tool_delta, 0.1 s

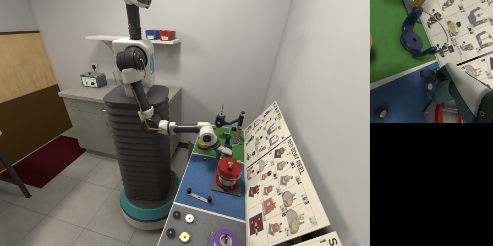R 235 696 729, 6 96 -26, 97 0 25, 6, tips 15 32 124, 15 63 125, 7 44 71, -10 40 63, -21 39 57. Base. Camera 712, 1 51 86, 100 -2 0

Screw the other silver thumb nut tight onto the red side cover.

R497499490500500500494t501508498i501492498m500500498r500500498l501500497
